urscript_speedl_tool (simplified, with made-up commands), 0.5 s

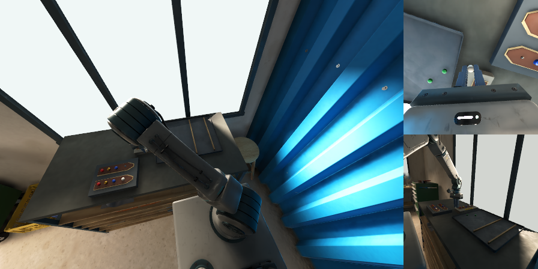R -338 686 452, 0 100 0, -82 0 -58, 14. Base. Camera 770, 0 77 64, 100 0 0

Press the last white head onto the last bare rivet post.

speedl(in_tool([0.005, 0.216, 0.010, 0.00, 0.00, 0.00]), a=5)
rq_move(255)
set_base([0.000, 0.000, 0.000])
